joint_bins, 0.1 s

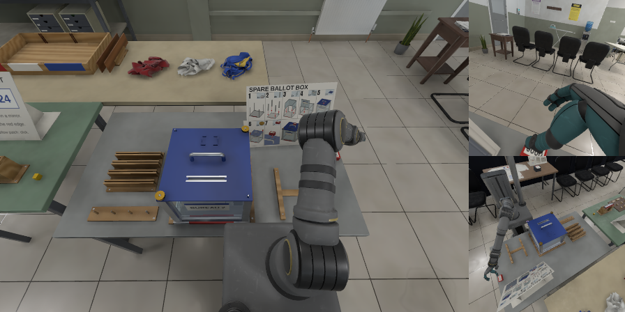R joints 3 60 -37 87 8 -1 86, 560 -343 150, 57 -3 -82, -7 -100 -1, 56, tips 13 5 105, 18 74 106, 4 74 105. Torso joints 579. Base. Head 0 56. Camera 11 158 819, 56 0 -83, 0 -100 0

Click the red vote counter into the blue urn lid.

128 141 127 122 134 123 131 179 128 128 128 128 128 128 128 128 128 128 128 128 128 128 128
